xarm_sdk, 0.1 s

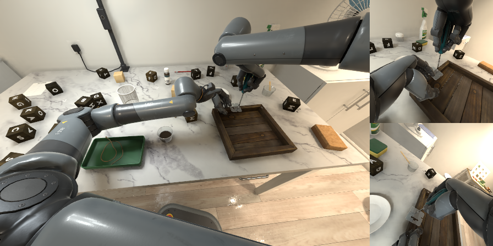R 620 -134 136, 0 -1 -100, 20 -98 1, 2, tips 24 36 122, 25 62 126, 6 46 119, -14 43 56. L 561 -73 65, -14 -71 -69, -98 22 -3, 34, tips 17 -22 124, 26 -72 125, 6 -72 124, -15 -72 121. Base. Head 13 50. Camera 123 18 440, 63 14 -76, 22 -98 0
right.set_servo_cartesian([619.6, -133.5, 135.7, 179.6, -0.1, 11.7])
right.set_gripper_position(16)
right.move_thumb(24.4, 35.5, 122.5)
right.move_index(24.8, 62.1, 126.3)
right.move_middle(5.6, 45.6, 119.0)
right.move_ring(-13.6, 43.2, 56.2)
left.set_servo_cartesian([561.1, -73.4, 65.5, -177.6, -46.5, -104.4])
left.set_gripper_position(302)
left.move_thumb(16.7, -21.6, 123.5)
left.move_index(25.8, -72.2, 124.5)
left.move_middle(5.6, -72.1, 124.5)
left.move_ring(-14.9, -72.4, 121.0)
base.move(0.0, 0.0, 0.0)
head.move(12.6, 49.6)

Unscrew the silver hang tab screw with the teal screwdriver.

right.set_servo_cartesian([619.0, -133.8, 131.6, 179.9, 0.4, 23.8])
right.set_gripper_position(5)
right.move_thumb(23.4, 49.6, 117.0)
right.move_index(22.8, 47.2, 121.4)
right.move_middle(5.6, 46.1, 119.5)
right.move_ring(-13.5, 43.2, 56.2)
left.set_servo_cartesian([561.4, -73.4, 54.4, -179.9, -46.7, -102.5])
left.set_gripper_position(306)
left.move_thumb(17.0, -20.9, 123.7)
left.move_index(26.0, -72.1, 124.5)
left.move_ring(-14.9, -76.3, 122.7)
base.move(0.0, 0.2, 0.0)
